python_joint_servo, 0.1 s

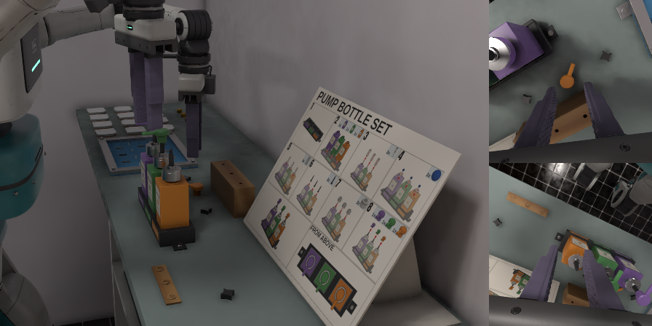R joints 132 32 -103 116 -54 85 54, 334 -97 240, 1 1 -100, -42 91 1, 37. L joints 98 38 -94 106 -83 89 54, 436 146 105, 0 1 -100, 23 97 1, 41. Torso joints 328. Base. Camera 307 -1092 509, 18 93 -33, 98 -18 2
right.servo_j([2.303, 0.560, -1.790, 2.024, -0.943, 1.479, 0.936])
right.gripper.move(0.037)
left.servo_j([1.716, 0.658, -1.649, 1.844, -1.455, 1.558, 0.944])
left.gripper.move(0.041)
torso.move(0.328)
base.move(0.000, 0.000, 0.000)

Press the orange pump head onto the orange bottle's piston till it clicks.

right.servo_j([2.329, 0.722, -1.815, 2.100, -0.955, 1.539, 0.865])
left.servo_j([1.662, 0.634, -1.711, 1.839, -1.527, 1.470, 0.990])
